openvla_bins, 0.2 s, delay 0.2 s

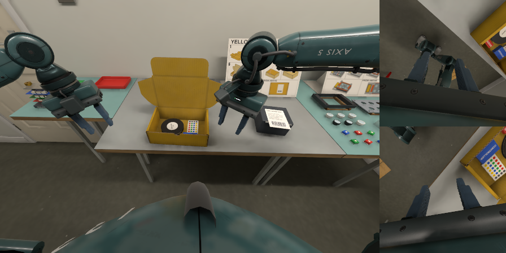R 124 -4 423, -7 71 70, -78 -48 40, 50. L -271 -3 415, 21 71 67, 88 -43 18, 47. Base. Head 3 46. Camera 1262, 0 -70 -72

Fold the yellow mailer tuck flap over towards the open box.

136 98 138 124 154 174 109 137 97 136 118 123 76 109 128 128 128 128 128
